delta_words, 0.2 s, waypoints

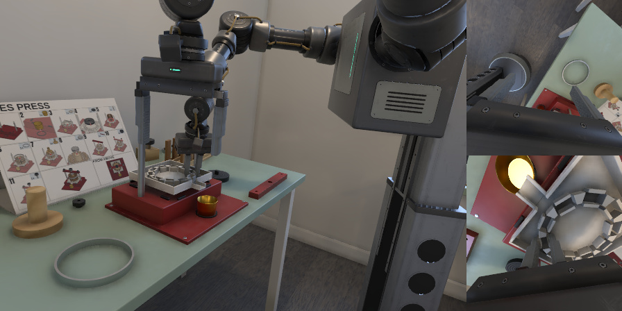R -97 318 906, -7 98 17, -93 0 -38, 21. L -73 118 475, 0 100 0, -97 0 25, 110. Base. Camera 1174, 2 27 96, 100 -9 0

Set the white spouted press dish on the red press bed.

R right 2 down 2 away 1 tipright 2 close 21 L right 0 B500500500
